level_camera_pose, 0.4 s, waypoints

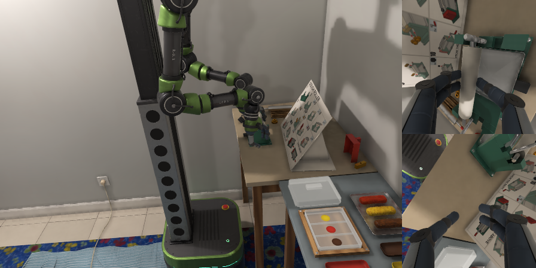R 187 738 1161, 34 91 24, 66 -41 62, 36, tips 0 -27 146, 12 26 146, -12 26 146. L 220 758 1390, 59 81 -2, -81 59 0, 23, tips 0 20 144, 12 -20 146, -12 -20 146. Base. Camera 1659, -6 50 86, 99 12 0
R547684540534591524566459562036t500500500i500500500m500500500 L555689598559581498419559500023t500500500i500500500m500500500 B500500500

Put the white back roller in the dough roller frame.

R547684540534591524566459563036t500501500i500499500 L555692598559581500419559501008t500466481i500530485m500531485
